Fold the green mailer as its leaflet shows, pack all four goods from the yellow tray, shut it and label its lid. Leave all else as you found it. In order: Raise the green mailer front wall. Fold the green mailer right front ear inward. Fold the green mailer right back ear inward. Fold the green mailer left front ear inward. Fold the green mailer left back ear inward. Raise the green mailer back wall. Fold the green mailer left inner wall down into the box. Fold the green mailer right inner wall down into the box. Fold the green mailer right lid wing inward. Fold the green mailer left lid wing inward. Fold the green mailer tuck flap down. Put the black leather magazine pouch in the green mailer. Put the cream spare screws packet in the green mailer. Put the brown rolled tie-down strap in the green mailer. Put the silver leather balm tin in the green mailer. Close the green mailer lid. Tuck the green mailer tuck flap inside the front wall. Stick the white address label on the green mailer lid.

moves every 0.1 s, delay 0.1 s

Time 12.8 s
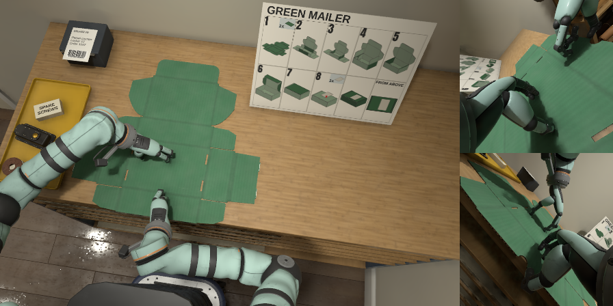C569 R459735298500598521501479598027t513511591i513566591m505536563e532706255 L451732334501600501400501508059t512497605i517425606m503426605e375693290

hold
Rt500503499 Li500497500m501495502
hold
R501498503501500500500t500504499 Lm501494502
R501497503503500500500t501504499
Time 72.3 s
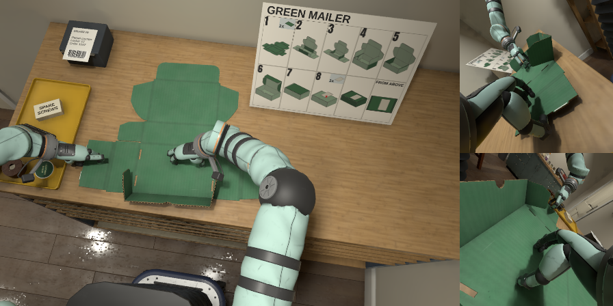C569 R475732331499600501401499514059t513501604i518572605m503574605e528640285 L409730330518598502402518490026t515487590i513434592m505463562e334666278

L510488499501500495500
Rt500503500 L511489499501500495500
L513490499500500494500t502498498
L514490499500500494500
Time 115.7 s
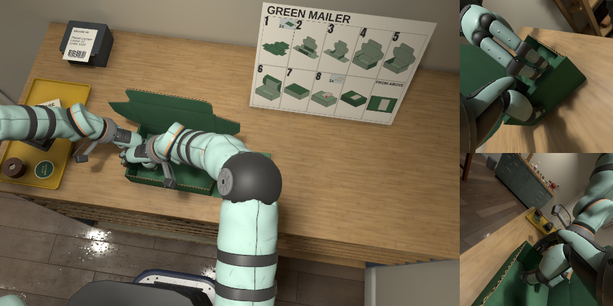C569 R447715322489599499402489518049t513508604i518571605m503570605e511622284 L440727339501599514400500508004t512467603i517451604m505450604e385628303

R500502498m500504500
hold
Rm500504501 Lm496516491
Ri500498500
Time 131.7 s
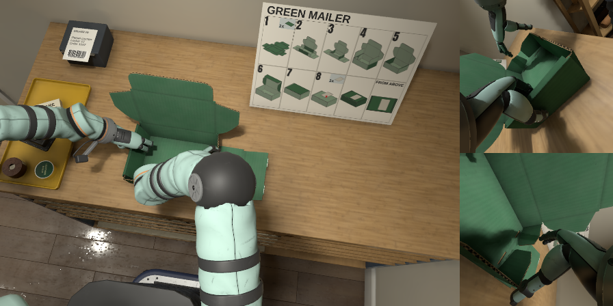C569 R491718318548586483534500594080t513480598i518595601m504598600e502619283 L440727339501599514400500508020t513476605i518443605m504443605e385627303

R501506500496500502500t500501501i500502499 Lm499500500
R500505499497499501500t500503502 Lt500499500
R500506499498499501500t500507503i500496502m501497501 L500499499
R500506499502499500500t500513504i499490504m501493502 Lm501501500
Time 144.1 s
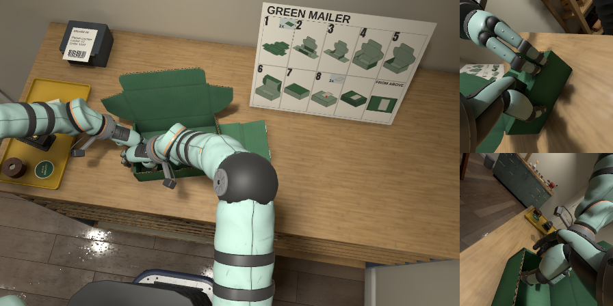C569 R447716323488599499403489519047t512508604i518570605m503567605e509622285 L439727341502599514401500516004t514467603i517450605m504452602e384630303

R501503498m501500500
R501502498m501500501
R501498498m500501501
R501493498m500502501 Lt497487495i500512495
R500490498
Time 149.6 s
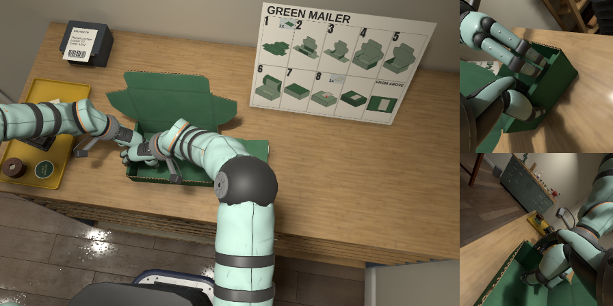C569 R447716324485599499402485510050t513508604i518571605m504570605e510626286 L439728340493599515402491515003t512468604i517452604m503453602e389628303

hold
Ri500495500 Lt506464478i499521488m501510495
Lt506464479i499521489
R500514499i500490500m499504500
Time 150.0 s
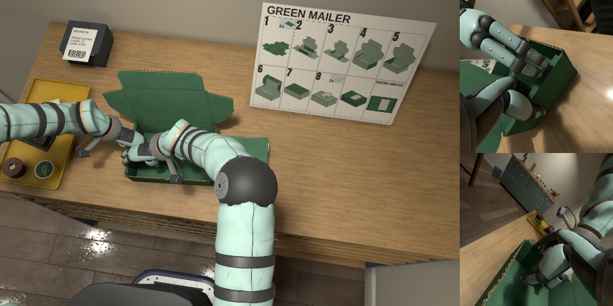C569 R447717324484599498402485510053t513508604i518576605m503570608e509626286 L439728340491598515402489515003t512470604i518454603m503454601e390628303

Ri499488500
Ri499486500m500504499
R500509499i499485501 L500502500499501499500t503469485i499515493m501506498
R500502499i500484501m500505499 L500500500499501496500t502476490i499510496m500504499
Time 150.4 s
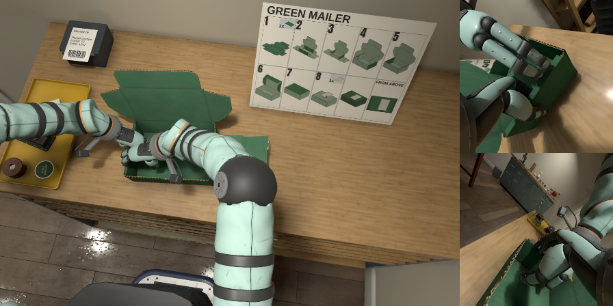C569 R447717324485599498402485510052t513508604i518576604m503570607e509626286 L439728340491598515402489515003t512470604i518454603m503454602e389628303

R500496499i500484500 L499499500499500493500t501481493i500508497m500503500
R500490499 L498497500500500492500t501485494i500507497m500502499
R500485498i500492500m500506500 L498497499500500494500t501488496i500507498
R500483498i500506500m501500499 Lt501490497i500506498
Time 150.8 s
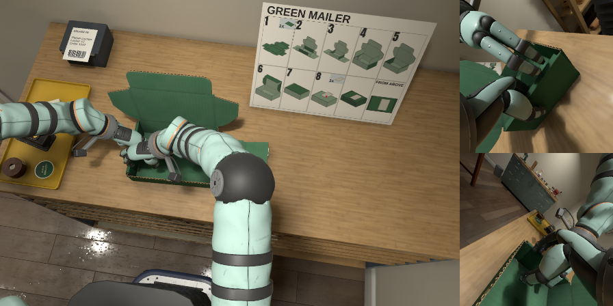C569 R447714324488599497401488510047t513508604i518560605m503574606e507621284 L439727341501599514401499515004t512468604i517451604m503452603e382631303

R501487497i500510500m501497499 Lt501491497i500506498m500503499
R501494497i500509500m500496500 Lt501491497i500505498m500502499
Lt501492497i500504498
hold
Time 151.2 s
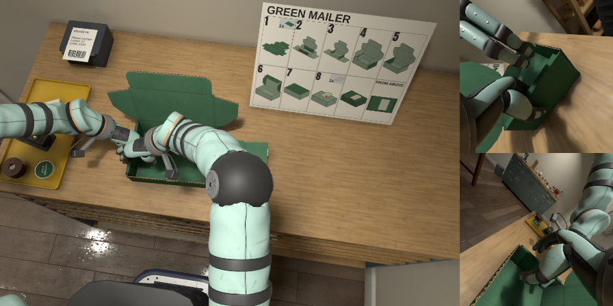C569 R447709323489599498401489510050t513508604i518569605m503572605e507618283 L439727340502599514401500515005t512469604i518451605m503451603e381631303

hold
Lm500502500
hold
hold
L501499499
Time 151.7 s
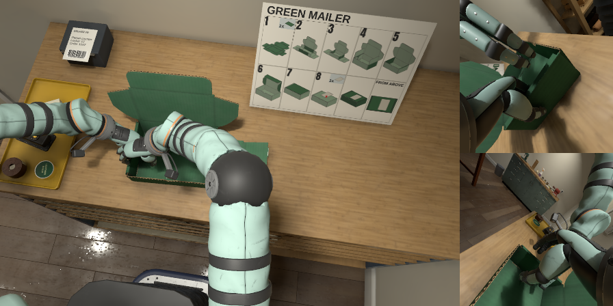C569 R447710324489599498401489510050t513508604i518570605m503571606e507618283 L439727341502599514401500515005t512469604i518451604m503451604e381631303

L501499499t501493498i499504499
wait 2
R516495497500501500500e516499499
R533492496501504500500e530493495
R542491495503514497500e535485489
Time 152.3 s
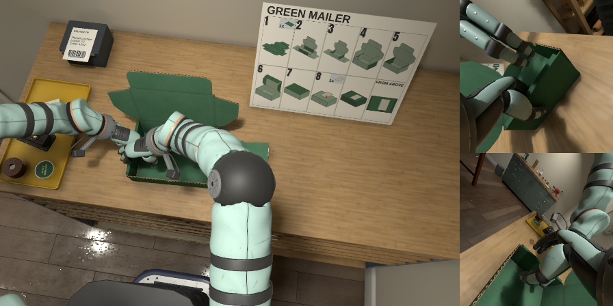C569 R454708323489599499401489513050t513508604i518570605m503571606e514616282 L439727341502599514401500515006t512469604i517450605m503451604e382631303

R544492494505525493500
R537495494508533491500
R529499494509538489500
R525501495509540488500
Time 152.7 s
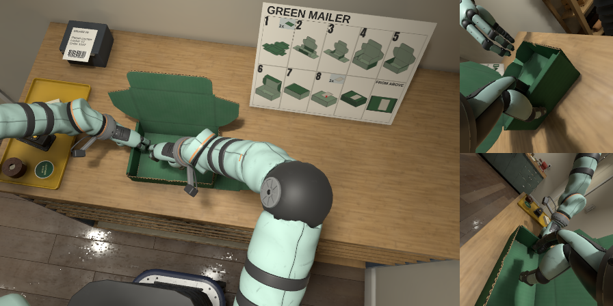C569 R471707321504599511418497557050t513508604i518570605m503571606e531611275 L440727340502599514401500515006t512469604i517450605m503451604e382631303

R522501496509541487500
R521501497510541487500
R520501497510541488500e463497511
R520501497510541488500e449494511
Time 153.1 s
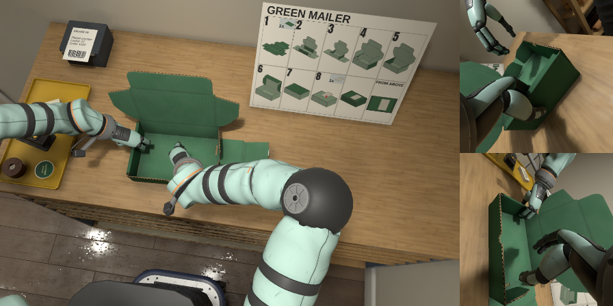C569 R482707320530594514466497594050t513508604i518570605m503571606e526612277 L440727341502599514401500515006t512469604i517450605m503451604e382631303

R520501497510539487500
R517500498509534488500
R513500499507526491500
R508500499504516494500
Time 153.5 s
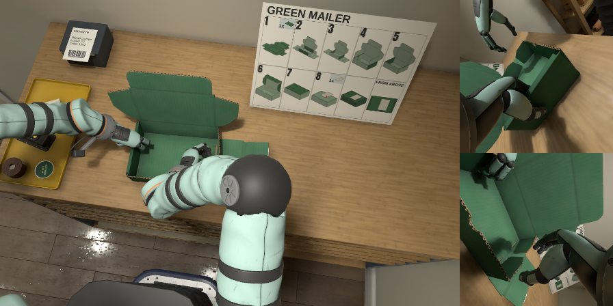C569 R491708319549587505515486598050t513508604i518570605m503571606e506611280 L439727341502599514401500515006t512469604i517450605m503451604e382631303

R503499499502508497500
R501499499
R501499499501501500500
hold
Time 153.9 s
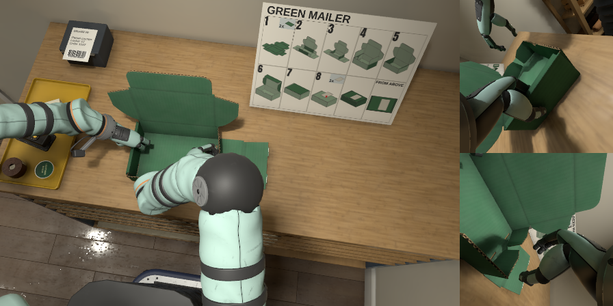C569 R492708319552586503522484596050t513508604i518570605m503571606e503611280 L439727341502599514401500515006t512469604i517450605m503451604e382631303

hold
hold
Rt500496500i500507499m500503499
Rt500483499i500520496m500513498
Rt498471493i500531490m500527493
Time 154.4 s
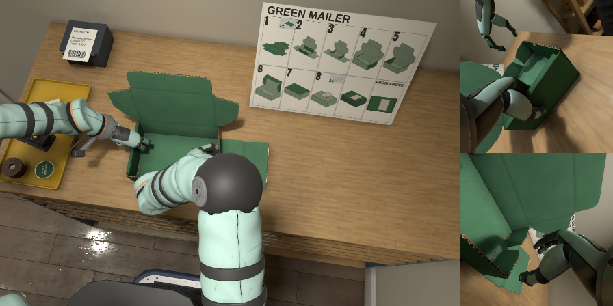C569 R492708319552586503522483596070t513498604i518583603m503578604e503611280 L439727341502599514401500515006t512469604i517450605m503451604e382631303

Rt498469487i500531486m500534488
Rt500476486i500521488m500524490
Rt501487490m500515491
hold
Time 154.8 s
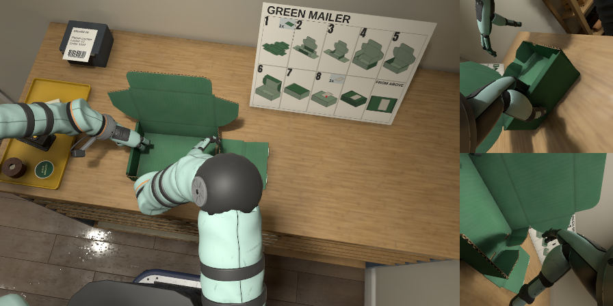C569 R492708319552586503522483596080t512470591i518609591m503607594e503611280 L439727341502599514401500515006t512469604i517450605m503451604e382631303

Rt501498497
R500501500499501500500t500502502i500497503m500497503
R502513505493503501500t500509507i500491507m500490508
R503524511487505503500t500512509i500488509m500488509
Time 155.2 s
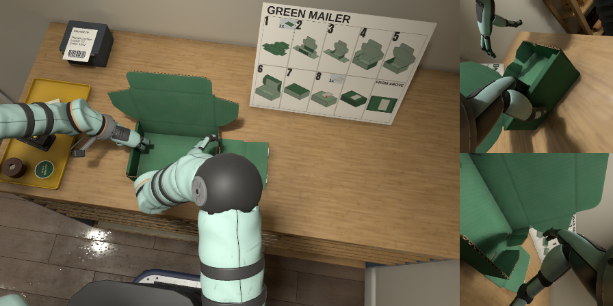C569 R492710320551586498524488596080t513471592i518607593m503607595e504614281 L439727340502599514401500515006t512469604i517450605m503451604e382631303

R503523510489504503500t500510507i500494505m500494504
R502517506494501502500i500496502m500498501
R500510501496500501500t500497498i500497501m500499500
R500506499496499501500t500494496m500498502
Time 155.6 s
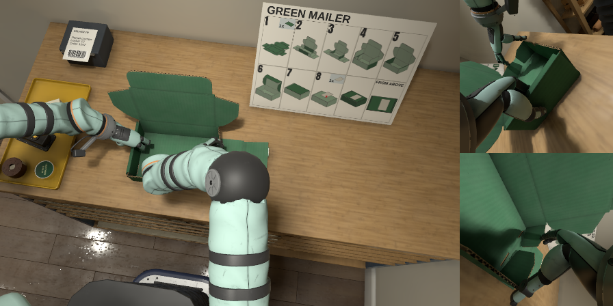C569 R492719323548586484528502596080t512479597i518598599m502600599e506622285 L439727341502599514401500515006t512469604i517450605m503451604e382631303

R500506499497499502500t501497497i500497502m500498501
R500507499498499501500t500503501i500495503m502497502
R500507499502499500500t500506503i500494503m503497501
R500508499507499499500t500506503m504498501
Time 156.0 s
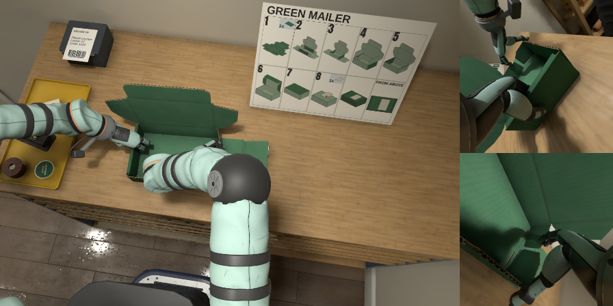C569 R492721323548586485527502596080t513480597i518593601m499596600e506624285 L439727340502599514401500515006t512469604i517450605m503451604e382631303

R501509498508499498500t500505503
R501510498506499498500t501502501i500498501m505498502e496512503
R501508499503499500500e501511503
Re504507502
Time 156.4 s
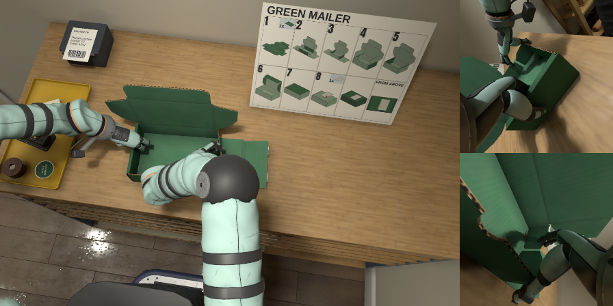C569 R492723323551586496525489596080t511483599i518590603m498596600e503626286 L439727340502599514401500515006t512469604i517450605m503451604e382631303

hold
Rt502499500i500501500
Rt502498499i500502499m506499502
Rt502497499
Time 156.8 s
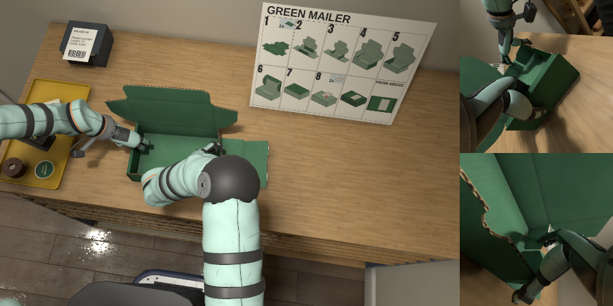C569 R492723323551586496525489596080t511482598i518591603m498596600e503627286 L439727340502599514401500515006t512469604i517450605m503451604e382631303

Rt502497498i500502499 L501499500501500500500
Rt501499500i500501500 L501501499503499500500
Rt500503501i500498501m506497502 L501502499506498499500
L501502499507497499500
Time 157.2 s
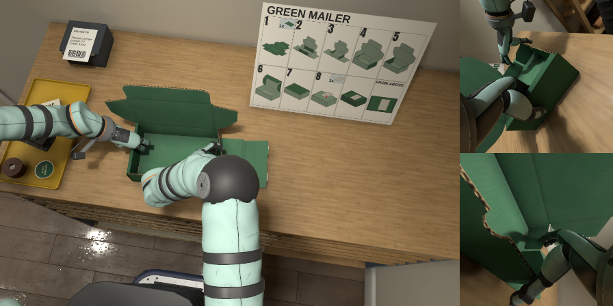C569 R492723323551586496526489596080t512481598i518591602m497597600e503627286 L439727340503598520401500513005t512469604i517451605m503451604e380631303

Rt501504501i500497501 L501503499507497499500
Rt501503502i500498501m506496503 L501505500508497499500
Rt501501501 L501505500507497499500
Rt501499500i500501500m506497503 L500503500504498500500
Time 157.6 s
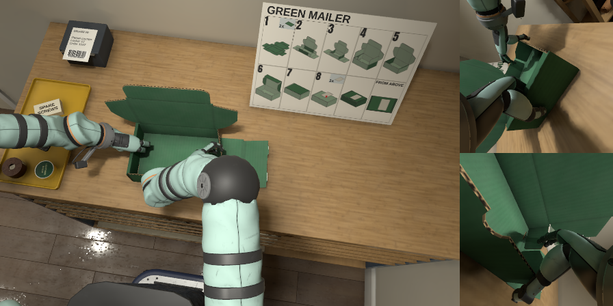C569 R492723323551586496525489596080t511484599i517589604m498597601e503627286 L439728340503595530400500509005t512469604i517451605m503451604e375633303

Rt502497499
Rt502497499i500502499 L501502501
Rt502497499m503499500
R501501499
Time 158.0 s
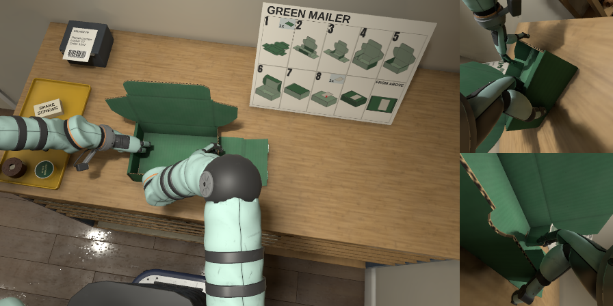C569 R492724323550586495525491596080t512480598i519591603m501595602e504627286 L440729340503595531400500509005t512469604i517451605m503451604e375633303

Ri499502499 L500502499
L500505499
L500506500
L500506500
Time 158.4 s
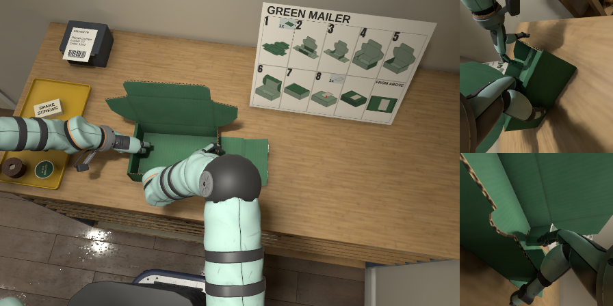C569 R492724323550586495525491596080t512480598i519591602m501596602e504627286 L440730340503595531400500509005t512469604i517451605m503451604e375634303

L500505499
L500505499
L501506500
Rt500499500 L501506500
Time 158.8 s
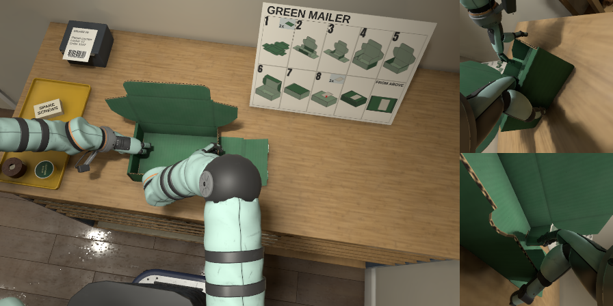C569 R492724323550586495525491596080t512480598i519591602m501596602e504627286 L440732340503595531400500508005t512469604i517451605m503451604e375636303

Rt500499499 L500504499
hold
hold
Rt500501500i499500500m503498501 L500505499501500499500
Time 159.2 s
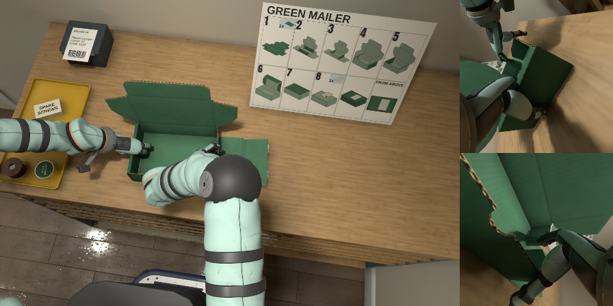C569 R492724323550586495525491596080t512479597i519591602m501596602e504627286 L440732340503595531400500508005t512469604i517451604m503451604e375636303

Rt500504502i499498501m503497501 L500506499502500498500
Rt500506503i499497501m503496501 L499507499503500497500t503492498i500502500
L499507499503499497500
Rt501501501i499498501 L499507499503499497500t502490497i500503499m500501500
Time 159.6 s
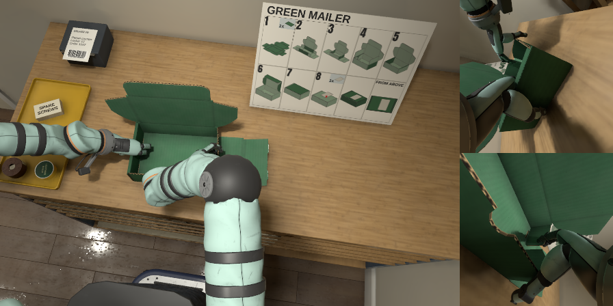C569 R492724323550586495525491596080t511484600i519590603m501595602e504628286 L440732340507593536400505507005t511470604i517452604m503451604e370640302

Ri499499501 L499508499503500497500
Rt502498499i499500500m502499501 L499508499504500497500
Rt502498499 L499508499504500496500
Rt502498499i499501499 L498508499504500496500
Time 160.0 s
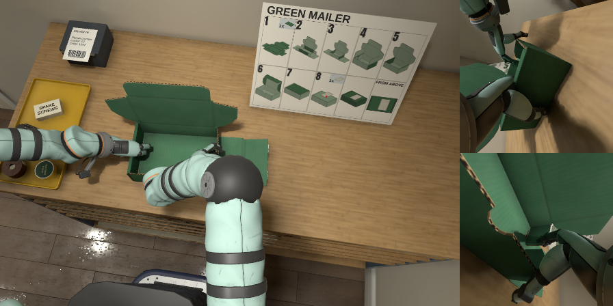C569 R492724323550586495525491596080t512482599i519590603m501595602e504627286 L440732340511591539401509506006t511470604i517453604m503451604e365644301

Rt501498499 L498508498505500496500
L498509498506501495500
L498509498507502494500
Rt500499500 L497509498506502495500
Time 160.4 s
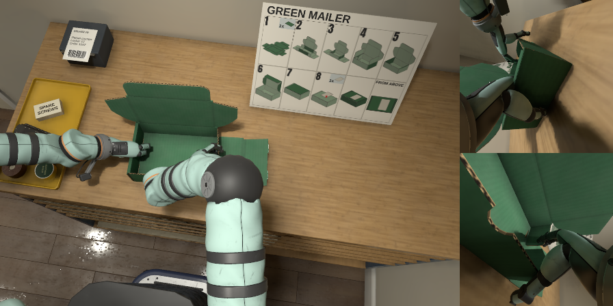C569 R492724323550586495525491596080t513481598i519590603m501595602e504628286 L440732340513590543401512505006t512471605i517453604m503451604e361648300

L497509498505502496500
hold
L497509497
hold
hold
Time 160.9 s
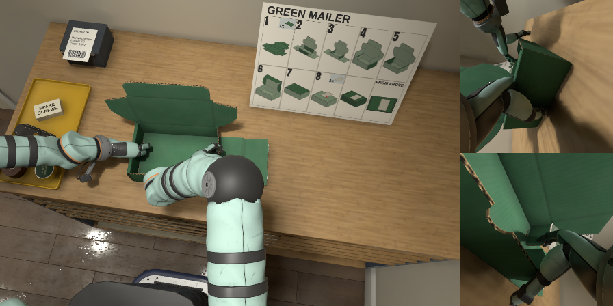C569 R493724323550586495525491596080t512480598i519591603m501596602e504628286 L440732341513589543401513504006t512471605i517453604m503451604e360649299

R499500500500500499500i499501500 Lt501492498i500501500
Lt500497499
Lt500501500i500499500m500499500
Lt500501500m500498500
Lt500501500i500498500m500497500
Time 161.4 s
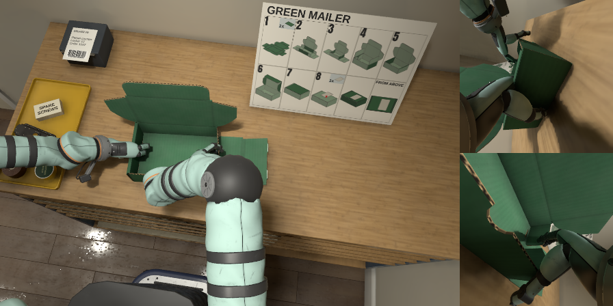C569 R492724323550586495525491596080t512480598i519591603m501596602e504628286 L440732340514589544401513505009t512473605i517452604m503451604e359649299

L498508498t500501500i500497500m500497500
Lt500506499i500493500m500494500
Lt501507499i500493501m500494501
hold
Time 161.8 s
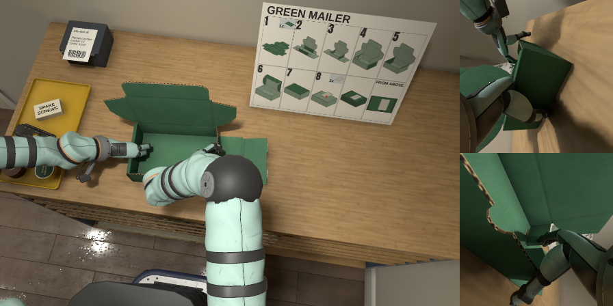C569 R492724323550586495525491596080t512480598i519591603m501596602e504628286 L440732340515589544401514505020t512478604i517446604m503445604e359650299

Lt501502500i500497501
Lt500499500
L497505498
L497502498
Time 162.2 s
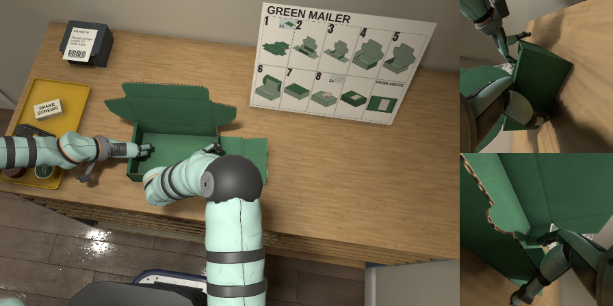C569 R492724323550586495525491596080t512480598i519591603m501596602e504628286 L440732340515589544401514505024t513480604i517443605m503443605e359650299

R500500499 L498498499
L498495499i501499500
L499496499
hold
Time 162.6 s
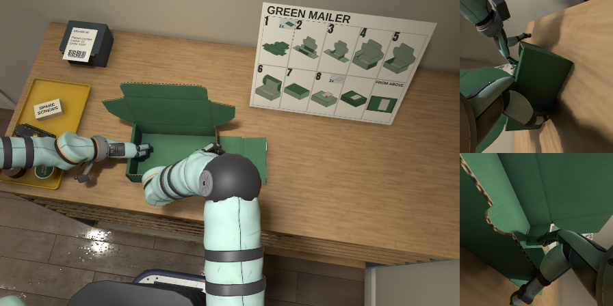C569 R492724324551586495525491596080t512480598i520591603m501596602e504627286 L439730340516588545401515507024t513479604i518443605m503443605e357650298

hold
R501488499 L501486498492500503500t500506500i500494500m500493500
R502476499500499501500 L501472498484499506500t500512500i500488500m500488500
R507470499501491504500i498505497m502502498 L502462497481497508500t500516500i500484500m500484500
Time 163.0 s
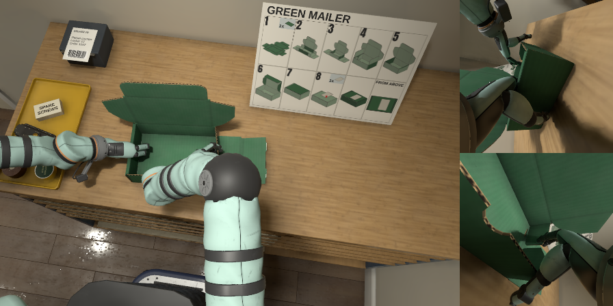C569 R492721324550586495525491596080t513480598i519591603m502595603e505623285 L439727340514591538401513506030t513482604i518439605m503439605e363638300

R511469499501483508500t500502501i499506497 L504458496479496509500t500513500i500487500m500487500
R501500498500501500500 L502500498501500500500
Ri500502499m500502500
Rm500501500
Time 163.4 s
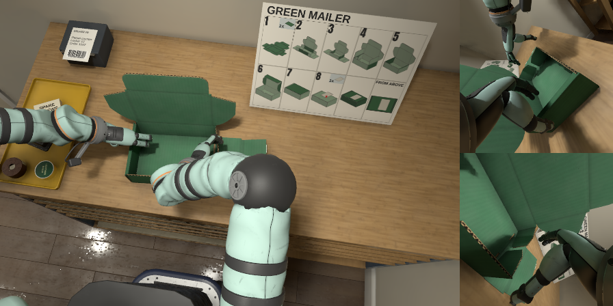C569 R494717323548588498520491598080t513481599i518597600m504597601e509620284 L440721338509595529400509503059t513496604i518424605m503424605e368631300

R497498500
hold
L503497497
R506494498501494503500 L506491497496499502500
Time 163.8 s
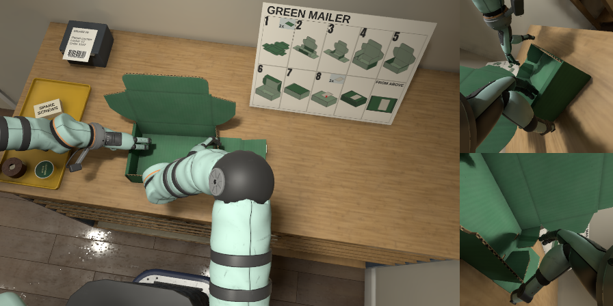C569 R493716324548587498520491598080t513482599i518597600m504598601e509620284 L439721339510595529400509503060t513497604i518424605m503424605e367631300

R509487499501486507500 L510483497490497504500
R513482499501480510500 L514476496486495505500
R517480499502475512500e575497477 L518471494484494507500
R518482499502473513500e579506470 L523481495486493506500
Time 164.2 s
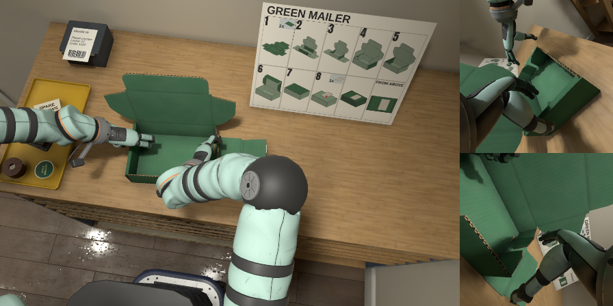C569 R496711324538592509497491600080t513482599i518597600m504598601e532616277 L443714337503599513400504496060t513497604i518424605m503424605e384616299

R519486501502473514500e568508465 L528500495490493504500
R519491503501473514500 L521517496494495502500
R521494504500472513500 L509527498
R526499505500472513500 L501533500
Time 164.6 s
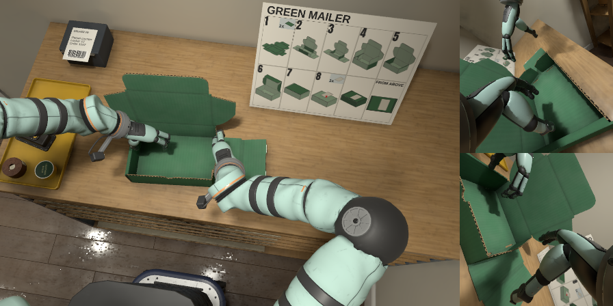C569 R504706325511597522460484590080t513482599i518597600m504598601e557619261 L453716335497600500401497488060t513497604i518424605m503424605e396620300

R531503506499472513500 L499535500
R533505505498475512500 L499531498
R531506504498479510500 L499526499
R521504502499487507500 L499516499
